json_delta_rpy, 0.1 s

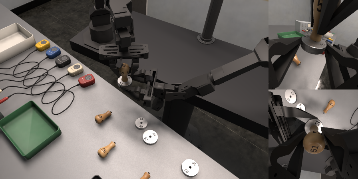R 371 -114 219, 2 2 -100, 56 -83 0, 37. L 372 -113 176, 34 -94 -1, -94 -34 -1, 51. Camera 796 194 756, -54 -35 -76, -53 85 -1

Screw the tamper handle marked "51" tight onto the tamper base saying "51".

{"right": {"rotation": {"roll": 0.0, "pitch": 0.0, "yaw": 0.2}, "grip": 0.25}, "left": {"grip": 0.61}}
